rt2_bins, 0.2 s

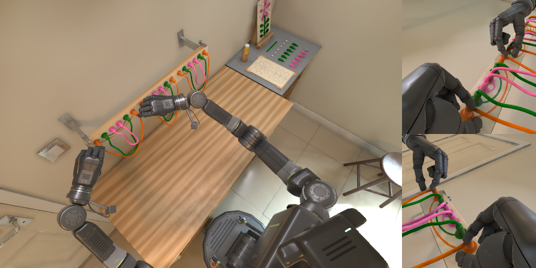R 673 -64 463, 70 53 -47, -1 67 74, 6, tips 16 30 124, 17 58 123, 7 44 74, -10 41 66, -21 39 60. L 673 133 463, 70 -54 -47, 3 67 -74, 5, tips 15 -30 124, 17 -57 124, 6 -43 74, -10 -41 66, -22 -39 59. Base. Camera 209 109 1100, 32 -35 -88, -77 -64 -2

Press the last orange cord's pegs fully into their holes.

0 128 128 128 128 128 128 218 128 128 128 128 131 128 128 128 128 128 128 128 128 128 128 128 128 128 128 128 128 220 128 128 128 127 126 128 128 128 128 128 128 128 128 128 128 128 128 128
